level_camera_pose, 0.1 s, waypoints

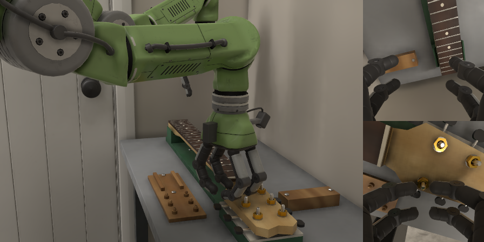R 78 305 690, -1 100 0, 62 0 -79, 14, tips 18 -15 131, 18 15 131, -18 15 130, -18 -15 131. L 62 207 1162, 0 100 0, -100 0 3, 66, tips 19 41 146, 18 -41 146, -18 -41 146, -18 41 146. Base. Camera 1222, 0 24 97, 100 0 0
R520576423499600500562500421014t500500500i500500500m500500500r500500500 L515552541500600500400500503066t500500500i500500500m500500500r500500500 B500500500

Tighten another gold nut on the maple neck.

R519577423500600500561500421015t500499500i500501500r500501500 Li500499500m500499500r500501500 B501501500
